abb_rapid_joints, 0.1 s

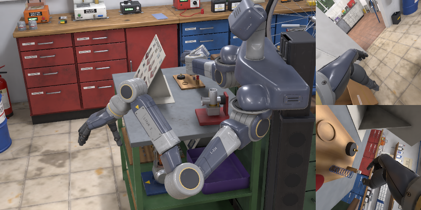R joints 69 81 90 27 -32 -33 -132, 204 -968 93, -28 -80 -54, 94 -33 0, 18, tips 15 23 124, 15 70 125, 6 44 74, -10 40 66, -21 39 59. L joints 39 77 -43 93 58 -98 24, 555 199 243, 5 -8 -100, -98 19 -7, 96, tips 15 12 123, 21 -106 124, 4 -106 125, -13 -107 122, -28 -104 102. Torso joints 481. Base. Camera 327 1353 900, 3 -91 -42, -100 -2 -4
T_ROB_R: MoveAbsJ [69.2,81.4,90.0,27.4,-31.9,-33.3,-131.7], vmax, fine, tool0;
T_ROB_R: g_MoveTo 18.4;
T_ROB_R: Set_thumb [15.3,23.3,124.5];
T_ROB_R: Set_index [15.5,69.7,125.3];
T_ROB_R: Set_middle [6.3,43.6,74.2];
T_ROB_R: Set_ring [-9.5,39.9,65.9];
T_ROB_R: Set_little [-21.3,39.4,59.3];
T_ROB_L: MoveAbsJ [39.3,77.2,-43.1,93.3,58.0,-97.9,23.9], vmax, fine, tool0;
T_ROB_L: g_MoveTo 96.0;
T_ROB_L: Set_thumb [15.1,12.0,123.1];
T_ROB_L: Set_index [21.1,-105.7,124.2];
T_ROB_L: Set_middle [4.0,-106.2,125.3];
T_ROB_L: Set_ring [-12.5,-106.9,121.5];
T_ROB_L: Set_little [-28.1,-104.4,102.2];
Set_torso [480.9];
Set_base [0.0,0.0,0.0];

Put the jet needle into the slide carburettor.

T_ROB_R: MoveAbsJ [69.4,81.3,89.9,26.8,-32.6,-32.8,-130.4], vmax, fine, tool0;
T_ROB_R: g_MoveTo 12.2;
T_ROB_R: Set_thumb [15.3,28.3,124.5];
T_ROB_R: Set_index [15.5,65.7,125.3];
T_ROB_R: Set_middle [6.2,43.8,73.8];
T_ROB_R: Set_ring [-9.5,39.8,65.9];
T_ROB_R: Set_little [-21.2,39.5,59.4];
Set_base [-0.2,0.2,0.0];
